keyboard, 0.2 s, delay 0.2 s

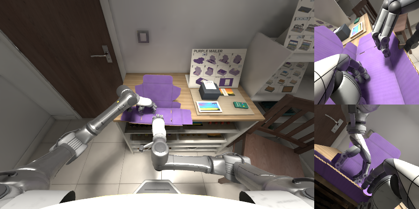R -6 611 359, 0 82 57, 0 -57 82, 27, tips 15 29 134, 25 72 135, 6 72 135, -12 73 131. L -64 633 455, 1 100 0, -96 1 -27, 59, tips 12 -13 134, 25 -88 135, 6 -88 135, -11 -89 131. Base. Head 0 50. Camera 1471, 0 77 64, 100 0 0

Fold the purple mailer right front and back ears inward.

R> a1 r15 s14 e2 L> x1
